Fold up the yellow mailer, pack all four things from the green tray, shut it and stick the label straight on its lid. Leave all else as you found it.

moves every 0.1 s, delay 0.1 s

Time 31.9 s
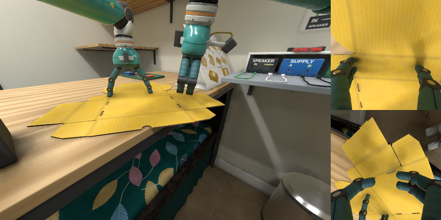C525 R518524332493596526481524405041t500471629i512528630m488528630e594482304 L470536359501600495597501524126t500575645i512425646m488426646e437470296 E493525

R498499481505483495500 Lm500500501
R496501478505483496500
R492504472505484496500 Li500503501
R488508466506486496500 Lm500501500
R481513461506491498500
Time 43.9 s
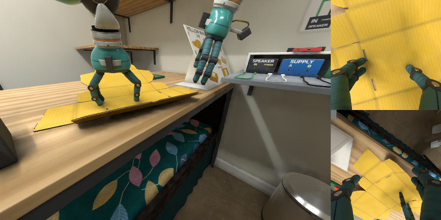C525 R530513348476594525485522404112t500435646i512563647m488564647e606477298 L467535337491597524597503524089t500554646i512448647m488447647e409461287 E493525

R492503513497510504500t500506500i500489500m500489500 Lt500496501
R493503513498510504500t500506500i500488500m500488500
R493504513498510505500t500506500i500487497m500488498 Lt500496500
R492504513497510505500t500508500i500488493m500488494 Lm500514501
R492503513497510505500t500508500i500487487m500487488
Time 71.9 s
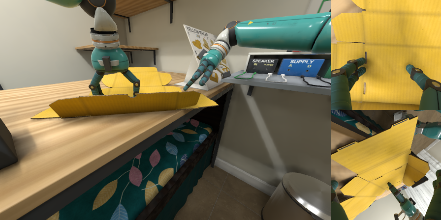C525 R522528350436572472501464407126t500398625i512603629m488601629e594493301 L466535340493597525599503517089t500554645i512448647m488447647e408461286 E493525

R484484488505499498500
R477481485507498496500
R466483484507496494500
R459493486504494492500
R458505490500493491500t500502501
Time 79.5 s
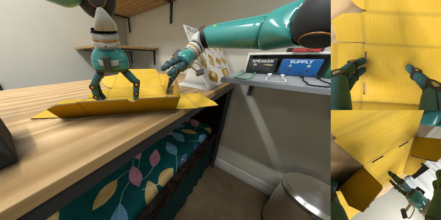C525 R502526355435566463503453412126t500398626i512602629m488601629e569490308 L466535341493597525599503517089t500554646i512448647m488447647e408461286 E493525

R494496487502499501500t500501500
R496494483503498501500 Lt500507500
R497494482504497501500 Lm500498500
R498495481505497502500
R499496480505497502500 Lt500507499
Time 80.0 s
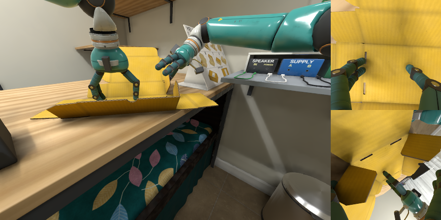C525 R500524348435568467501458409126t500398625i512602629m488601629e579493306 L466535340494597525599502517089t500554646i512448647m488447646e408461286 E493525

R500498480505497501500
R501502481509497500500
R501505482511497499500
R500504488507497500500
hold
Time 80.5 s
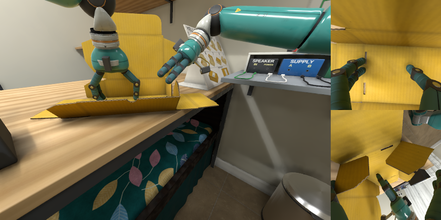C525 R502524339435573478502473404126t500398625i512602629m488601629e592496301 L466535340494597525599502516090t500554645i512448647m488447646e408461286 E493525

hold
hold
R498503494504497500500
R498506491507497499500 Lt500507501
R498507490508497499500 Lm500498501
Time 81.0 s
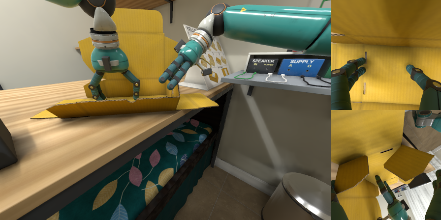C525 R502525338435574481503477403126t500398625i512602629m488601629e594497300 L466535340494597525599502516090t500554645i512448647m488447646e408461286 E493525

R498509490510497500500
R497511492512497500500
R496512493512497500500
R496509494508497500500
Rt500501501
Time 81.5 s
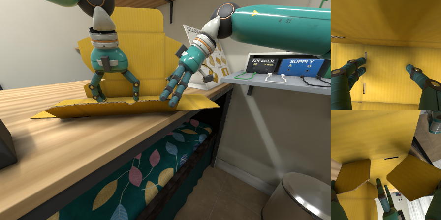C525 R502529337436576496503497400126t500398625i512606625m488601629e599499297 L466535340494597525599502514089t500554646i512448647m488447647e408461286 E493525

Ri500495504
hold
Rt500501501m500495503
R496504496502497500500i500497503m500487509 Lm500499500
R495502497501497500500m500487509 Lt500507499
R495501498500497500500t500506504i500494505m500499501
R495501499500497500500m500501499
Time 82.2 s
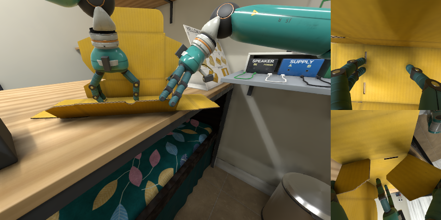C525 R502529337436577495503495400126t500397625i512605626m488597632e599498297 L466535340494597525599502514090t500554646i512448647m488447647e408461286 E493525

R495501500500497500500 Lm500499500
R495501501500497500500i500496503m500499501 Lt500507500
R495500501
R496501501
R495501502501497500500
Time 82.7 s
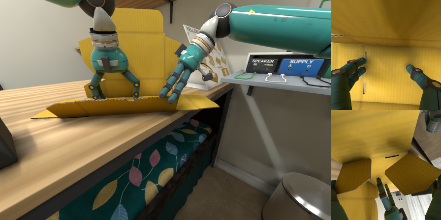C525 R502528338436576493503492400126t500399626i512602629m488597632e598498298 L466535340494597525599503514090t500554645i512448647m488447647e408461286 E493525

R495501502
R496501502501497500500t500503503i500499501
R496501503
R496501503
R496500502
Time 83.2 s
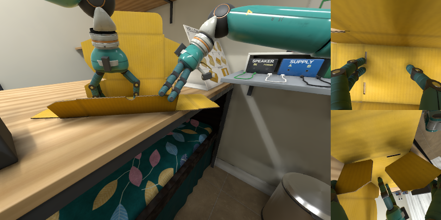C525 R502528339436576491503491400126t500399626i512603628m488597633e597498298 L466535340494597525599503514090t500554645i512448647m488447647e408461286 E493525

hold
hold
R496501500502497500500m500498501 Lm500499500
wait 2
Rt500508508i500493506 Lt500506501
Rt500510510i500488510m500498502
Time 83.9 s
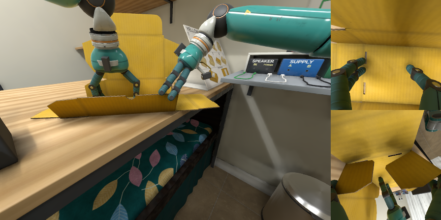C525 R502528340436576491503491400126t500399626i512603628m488597632e596498299 L466535340494597525599503515090t500554645i512448647m488447647e408461286 E493525

hold
Rt500508507
Rt499506505i501490508
Rt499505504i501491507 Lt500507500
Rt499504504i501491507
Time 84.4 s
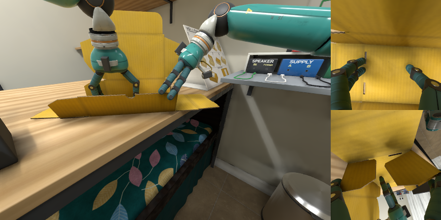C525 R503527340436576492501491400126t500402631i512601630m488595634e597497299 L466535340494597525599502514090t500554646i512448647m488447647e407461286 E493525

hold
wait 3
R495503499 Lt500507499
R497501499 Lm500500499
R498499499 Lm500500499
R498498499 Lm500499500
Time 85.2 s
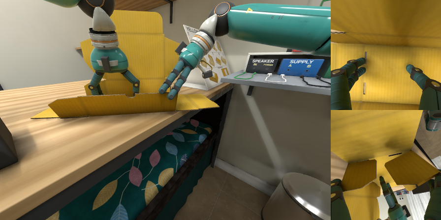C525 R503527340436576492502491400126t500401631i512600631m488595634e597497299 L466535340494597525599502514090t500554645i512448647m488447646e408461286 E493525

R498499499502496500500i500493505 Lm500500501
Rt500503503i500495504
Ri501496503
Rt499503502i501497502
Rt500506504i500496503
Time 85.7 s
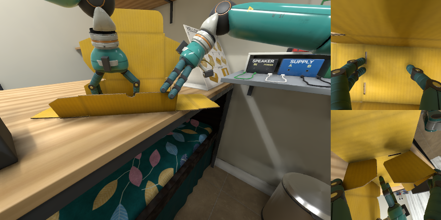C525 R503526340436576491502490401126t500401631i512598633m488595634e597497299 L466535340494597525599503515090t500555645i512448647m488447646e408461286 E493525

Rt500515510i500488508 Lm500499501
Rt500524514 Lt500505501
Rt500528514
Rt500530513
Rt500529512 Lt500506500
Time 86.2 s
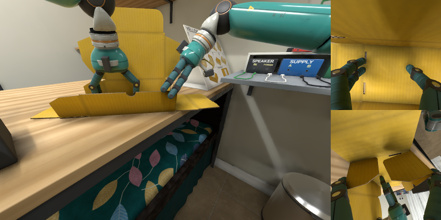C525 R504526340436576492502490400126t500412638i512594636m488595634e597496299 L466535340494597525599502515089t500554646i512448647m488446647e408461286 E493525

Rt500525511
hold
hold
Lm500501500
Lt500507500
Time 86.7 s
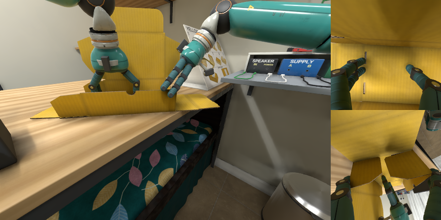C525 R504525341436576493501491400126t500418642i512593636m488595634e597496299 L466535340494597524599502514089t500554646i512448647m488446647e408461286 E493525

hold
hold
Rt500485491i500500501m500498503
Rt500479486 Lm500501500
Rt500479483
Rt500487488i500494505
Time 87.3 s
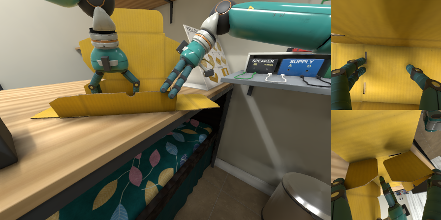C525 R504526340436577491502490401126t500401631i512598633m488594636e597497299 L466535340494597525599502514090t500554645i512448647m488447647e408461286 E493525

Rt500499498i500491506m500499500
Rt500503503
hold
Rt500502502i500489508 Lt500505500
Rt500501501i500491507
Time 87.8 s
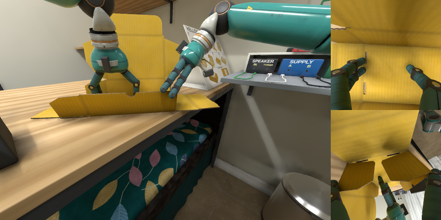C525 R504526339436576489504488401126t500397627i512596635m488593637e596497299 L466535340494597525599502514090t500555645i512448647m488447646e408461286 E493525

Ri500493505
Rt500499499i501495503
Ri501495503
Ri501495503
R497502503504498501500
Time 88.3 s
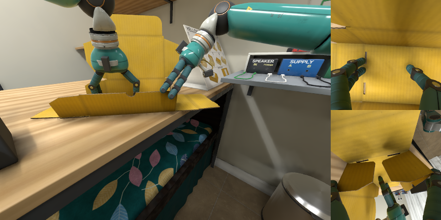C525 R503526339436576489504489401126t500396626i512595635m488593637e596497299 L466535340494597525599502514090t500555645i512448647m488447646e408461286 E493525

R497503505505497502500
R498504505505496503500 Lt500504501
R498505505 Lm500500501
R498505505505497501500i500491507m500499501
R499505504505497501500t501500500m500498502 Lt500504500
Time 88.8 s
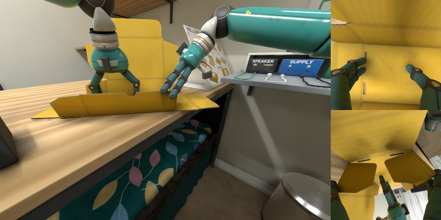C525 R503527341434574489505490401126t500395625i512599631m488594636e596498299 L466535340494597525599502514090t500554646i512448647m488447647e408462286 E493525

Rt501499499i499488509m500496503
Rt501500499i499486510m500495504
Rt501501500i498486510m500493504
hold
hold
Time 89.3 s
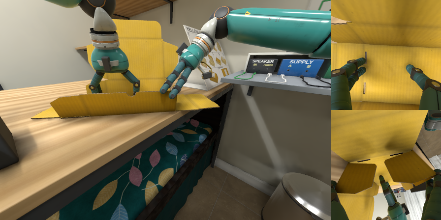C525 R503527341434574489505489401126t500396625i512599632m488592638e596498299 L466535340494597525599503515090t500554645i512448647m488447647e408461287 E493525

Rt500505505i500498502m500499501
Rt500514512i500491506m500491505
Ri500480511 Lm500501500
Rt500510509i500477512m500490505
Rt499506505i499483508m500487505
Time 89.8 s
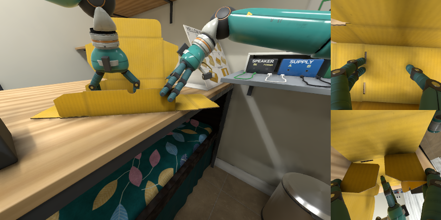C525 R503527342434574492506494400126t500403631i512587641m488583643e597498298 L466535340494597525599503515090t500554645i512448647m488446647e408461286 E493525

R496503501t499504504i498489505m500487505
Rt498504503i498493503m500486505
Rt498504503i497496502
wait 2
R497502502
R498500502 Lm500502500
R499499502m500503499
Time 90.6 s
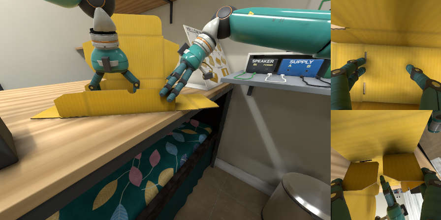C525 R504527341433574492506494400126t500403632i512582643m488576645e597498298 L466535340494597525599502515090t500554645i512448647m488447647e408462286 E493525

R500498503500498500500m500505499
hold
Rt500502502m500503500
Rm500499501
Rt500502501m500496501
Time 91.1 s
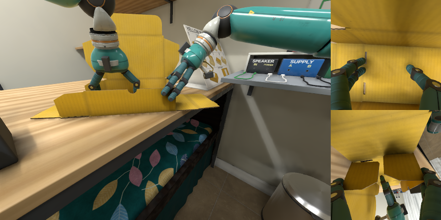C525 R504526342434574491507494400126t500404633i512581643m488582644e597498298 L466535340494597525599502515090t500554645i512448647m488447646e408461286 E493525

hold
Lt500503501m500502501
hold
hold
hold
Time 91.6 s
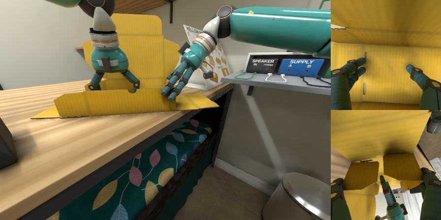C525 R504526342434574491507494400126t500405633i512581643m488579644e597498298 L466535340494597525599502515090t500554646i512448647m488447646e408461286 E493525

Rt500502502
Rt500506505m500499500
hold
hold
Ri500496502
Rt500504502m500498500
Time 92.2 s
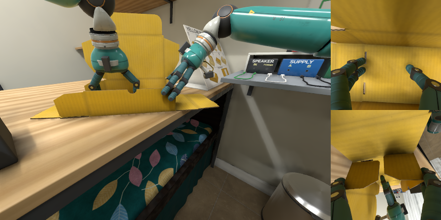C525 R504526342434574491507494400126t500406635i512581643m488579644e597498298 L466535340494597525599502515089t500554646i512448647m488446647e408461286 E493525

Ri500495502
hold
Lt500504500
Lm500503501
hold
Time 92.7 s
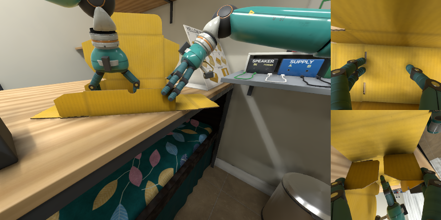C525 R504526342434574491507494400126t500407635i512580644m488578644e597498298 L466535340494597525599502515090t500554646i512448647m488447647e408461286 E493525

hold
R498500499
R498500497
R499501497 Lm500503500
R499501496i500498501
Ri500499500
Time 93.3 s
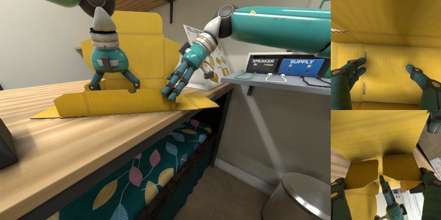C525 R505526341433574491507494400126t500407634i512578645m488578644e598498298 L466535340494597525599503515090t500554645i512448647m488447647e408461286 E493525

Ri499500500
hold
hold
R499500500
R499499501
Lt500503501
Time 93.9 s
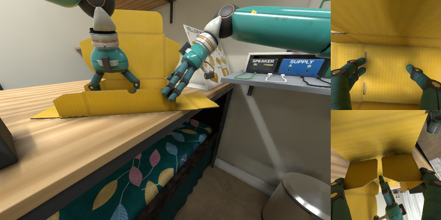C525 R505526340434574491507494400126t500407634i512579644m488578644e598498297 L466535340494597525599502515090t500554645i512448647m488447646e408461286 E493525

R499499500
Lm500503501
hold
Rt500501501i500496502
Rt500506505i500491504 Lt500503500
Ri500489504
Ri500492503
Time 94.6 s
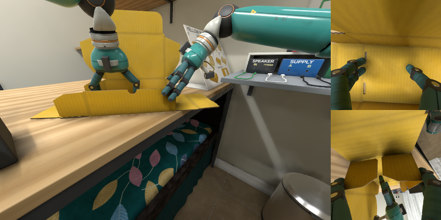C525 R505526341434574491507494400126t500407635i512576646m488578644e598498298 L466535340494597525599502515090t500554646i512448647m488447647e408461286 E493525

Ri499497501
Ri499499500
Ri499499501
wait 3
Rt500506504
Rt500515508
hold
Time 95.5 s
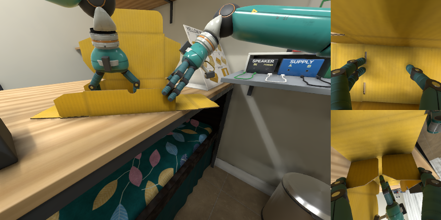C525 R505526341433574492507495400126t500408636i512575646m488578644e598498297 L466535340494597525599503515090t500554645i512448647m488447647e408461286 E493525

Ri500496502
Rt500511506i499494502
Ri499493503 Lm500504501
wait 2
Lt500503501
hold
Lm500504500
hold
L499514498t500498500i500503499m500501500
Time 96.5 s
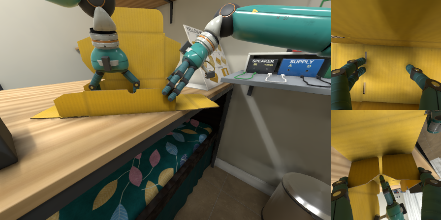C525 R505526341433574492506495400126t500412639i512575647m488578644e599498297 L466535340494597525599502515090t500554646i512448647m488447647e408461286 E493525

L500506497t500489496i500511496m500499500
L500494495t500488496i500511495
L500477492t500489496i500513489
Rt500509505 L499463492500499501500t500493495i500513487
Rt500509505i500492503 L489467491501494497500t500490491i500511490
Rt500510505 L477475491502489493500t500486492i500500502m500505501
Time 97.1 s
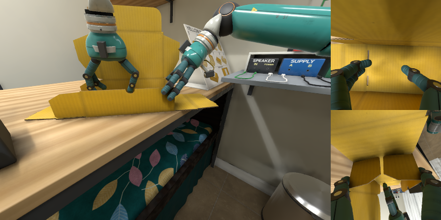C525 R504526340433574491508495400126t500415640i512576646m488578644e598497297 L466526337492597524599504516069t500541641i512465636m488445647e407456285 E493525

Rt500510505 L470481492503487491500t500485497i500504503m500517500
Rt500511505 L469488492503486490500t500503501i500502498m500507500
Ri500491504 L470492494503485490500t500500496i500501495m500511493
L472495496503485490500i500499496m500512484
L474498500503485490500i500501498m500512485
